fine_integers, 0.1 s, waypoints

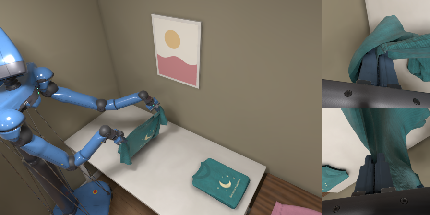R 559 0 1141, 36 37 -86, -41 89 21, 6. L 807 292 1141, 45 20 -87, -77 -42 -49, 7. Base. Camera 862 -1052 2286, -2 77 -64, 100 -4 -8
55901,5,114109,-5064,26152,4259,592,80717,29183,114062,-23109,13915,-4047,672,0,0,0

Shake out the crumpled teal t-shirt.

55402,1088,123616,-3677,24575,5156,0,79954,30183,123454,-24466,11170,-5177,44,-4,12,3
